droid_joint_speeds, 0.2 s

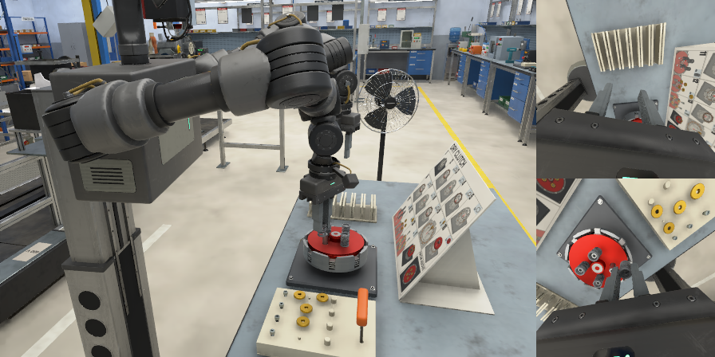R joints 106 7 -112 102 -68 12 41, 482 -57 153, -1 -1 -100, -58 -81 1, 20. L joints 119 34 -120 106 -71 19 43, 520 277 222, 0 0 -100, 90 -43 0, 46. Torso joints 817. Base. Camera 493 -869 575, -15 92 -36, 99 15 -2

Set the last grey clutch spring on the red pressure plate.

[-0.03, -0.24, 0.03, -0.30, -0.03, 0.08, -0.04, 1.00, 0.00, 0.00, 0.00, 0.01, 0.00, 0.00, 0.01, 0.59, 0.000, 0.000, 0.000, 0.00]
